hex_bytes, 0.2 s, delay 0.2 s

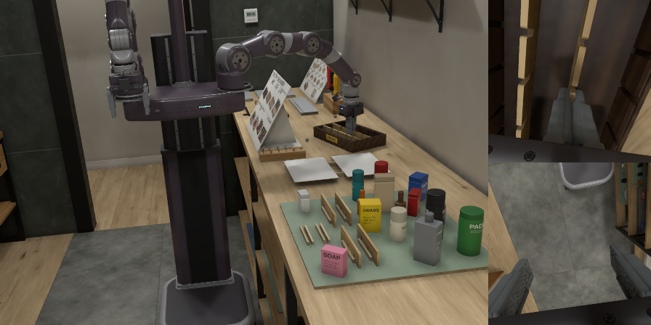R -386 389 1602, 0 100 0, 99 0 11, 94. L 412 663 2129, 0 100 0, 90 0 44, 5. Base. Camera 705, -2 34 94, 100 7 0

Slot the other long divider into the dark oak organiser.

800800800800800800000800800800800800800B9F800800800
